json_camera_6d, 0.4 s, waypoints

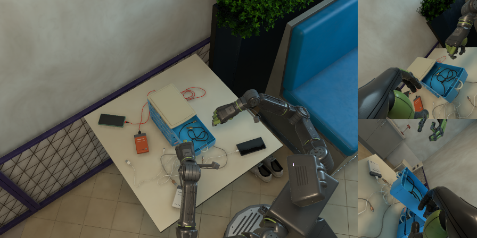R 193 27 1846, -39 46 80, -81 23 -53, 14, tips 17 27 107, 17 68 108, 6 44 74, -10 40 66, -21 39 59. L 42 154 1604, -2 26 96, 14 96 -26, 44, tips 15 -17 124, 23 -76 125, 6 -76 125, -10 -41 66, -21 -39 60. Base. Camera 1812, -2 -50 -86
{"right": {"position": [0.193, 0.027, 1.846], "rotation": [0.431, 0.858, -0.281, -0.814, 0.234, -0.532], "gripper": 0.014, "thumb": [0.017, 0.027, 0.107], "index": [0.017, 0.068, 0.108], "middle": [0.006, 0.044, 0.074], "ring": [-0.010, 0.040, 0.066], "little": [-0.021, 0.039, 0.059]}, "left": {"position": [0.042, 0.154, 1.604], "rotation": [0.990, -0.130, 0.053, 0.139, 0.956, -0.260], "gripper": 0.044, "thumb": [0.015, -0.017, 0.124], "index": [0.023, -0.076, 0.125], "middle": [0.006, -0.076, 0.125], "ring": [-0.010, -0.041, 0.066], "little": [-0.021, -0.039, 0.060]}, "base": [0.000, 0.000, 0.000]}

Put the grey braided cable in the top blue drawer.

{"right": {"position": [0.228, 0.042, 1.892], "rotation": [0.482, 0.828, -0.285, -0.780, 0.257, -0.571], "gripper": 0.012, "thumb": [0.017, 0.026, 0.106], "index": [0.018, 0.063, 0.107], "middle": [0.006, 0.043, 0.074], "ring": [-0.010, 0.040, 0.066], "little": [-0.021, 0.039, 0.059]}, "left": {"position": [0.042, 0.153, 1.604], "rotation": [0.990, -0.130, 0.053, 0.139, 0.955, -0.260], "gripper": 0.044, "thumb": [0.015, -0.017, 0.124], "index": [0.024, -0.076, 0.125], "middle": [0.006, -0.077, 0.125], "ring": [-0.010, -0.041, 0.066], "little": [-0.021, -0.039, 0.059]}, "base": [0.000, 0.000, 0.000]}
